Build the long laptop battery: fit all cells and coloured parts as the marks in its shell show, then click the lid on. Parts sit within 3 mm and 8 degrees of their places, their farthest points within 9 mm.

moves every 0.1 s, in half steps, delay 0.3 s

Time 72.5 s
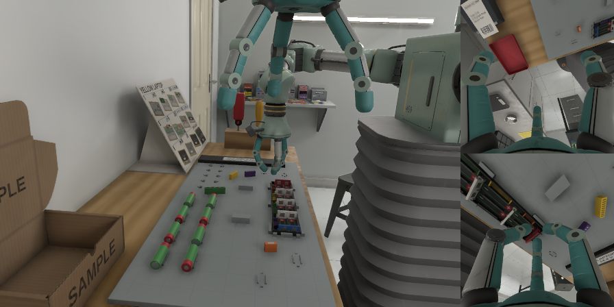C516 R531572489501600497475503597022t500481646i517509647m484509647e556495553 L517506349500600500493500600142t500582647i571459647m429459647e575470316

hold
hold
hold
hold
hold
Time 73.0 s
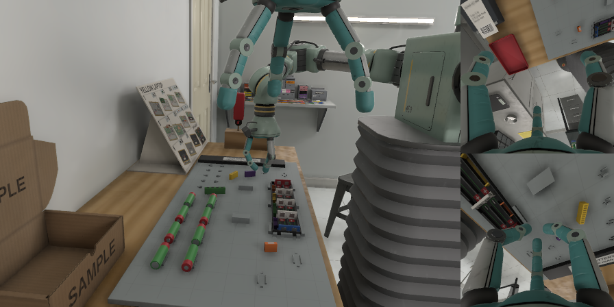C516 R527574495501600496461504592023t500481647i517509647m484509647e559496557 L517506349500600500493500600142t500582647i571459647m429459647e575470316

R502496500
hold
hold
hold
Rt500497500i503502500m497502500
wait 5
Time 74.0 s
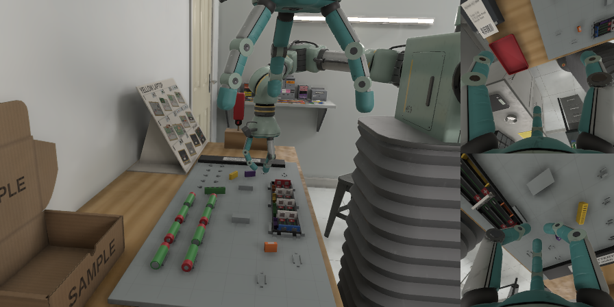C516 R527574495501600496461504592028t500478647i519511647m481511647e559495557 L517506349500600500493500600142t500582647i571459647m429459647e575470316

R501492506
R496488513
R484488532
R473494548500500498500
R465502559
R465506559
R474506546
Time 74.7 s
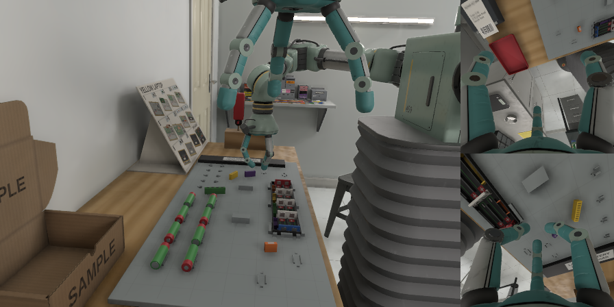C516 R524572500501600496461504592029t500478647i520511647m481511647e561494559 L517506349500600500493500600142t500582647i571459647m429459647e575470316

R487504530
hold
hold
hold
hold
